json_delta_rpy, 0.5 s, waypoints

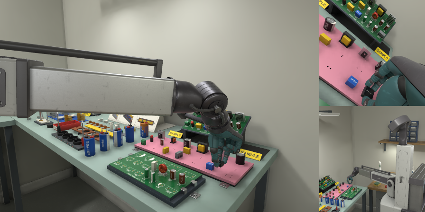R 807 -263 45, 1 1 -100, 99 12 1, 18, tips 15 31 121, 23 64 123, 6 64 122, -8 28 66, -17 31 57. Base. Camera 309 -566 312, 64 75 -18, 76 -65 0

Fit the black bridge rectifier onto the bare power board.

{"arm": {"position": {"x": -80.8, "y": 115.6, "z": 4.9}, "rotation": {"roll": 0.1, "pitch": 0.1, "yaw": 0.0}, "grip": 0.03, "thumb": {"thumb_x": 1.3, "thumb_y": 9.8, "thumb_z": -3.0}, "index": {"index_x": -0.7, "index_y": -5.3, "index_z": -1.1}, "middle": {"middle_x": -0.3, "middle_y": -6.3, "middle_z": -2.0}, "ring": {"ring_x": -0.1, "ring_y": -0.1, "ring_z": -2.1}, "little": {"little_x": 0.3, "little_y": 0.4, "little_z": 0.4}}}
